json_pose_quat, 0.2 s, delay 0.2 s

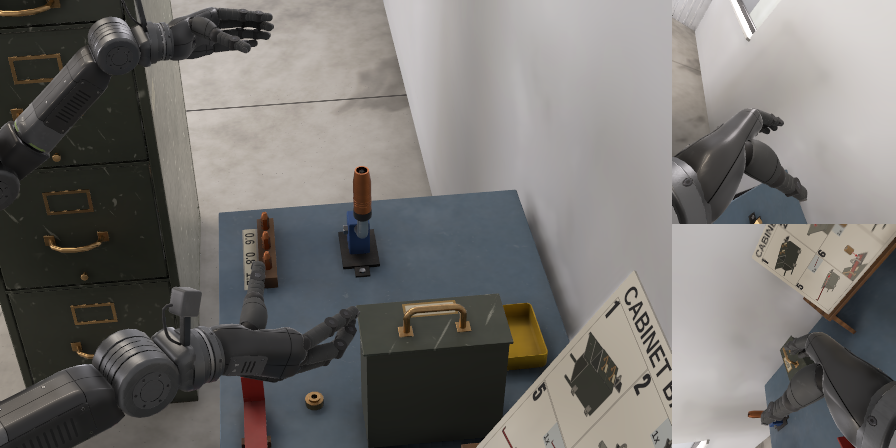R 486 -272 336, 43 90 -5, 84 -42 -34, 96, tips 15 -12 123, 21 106 124, 4 106 125, -13 107 122, -28 104 102. L 448 375 309, 94 -33 -8, -31 -94 13, 96, tips 15 12 123, 21 -106 124, 4 -106 125, -13 -107 122, -28 -104 102. Base. Camera 470 -1190 1185, 5 77 -63, 100 -9 -3
{"right": {"position": [0.486, -0.272, 0.336], "rotation": [0.461, -0.671, -0.277, -0.510], "gripper": 0.096, "thumb": [0.015, -0.012, 0.123], "index": [0.021, 0.106, 0.124], "middle": [0.004, 0.106, 0.125], "ring": [-0.013, 0.107, 0.122], "little": [-0.028, 0.104, 0.102]}, "left": {"position": [0.448, 0.375, 0.309], "rotation": [0.157, 0.732, -0.073, 0.659], "gripper": 0.096, "thumb": [0.015, 0.012, 0.123], "index": [0.021, -0.106, 0.124], "middle": [0.004, -0.106, 0.125], "ring": [-0.013, -0.107, 0.122], "little": [-0.028, -0.104, 0.102]}, "base": [0.000, 0.000, 0.000]}

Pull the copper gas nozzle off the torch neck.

{"right": {"position": [0.487, -0.271, 0.336], "rotation": [0.460, -0.671, -0.278, -0.510]}, "left": {"position": [0.449, 0.377, 0.308], "rotation": [0.158, 0.731, -0.073, 0.659]}, "base": [0.038, -0.036, 0.065]}
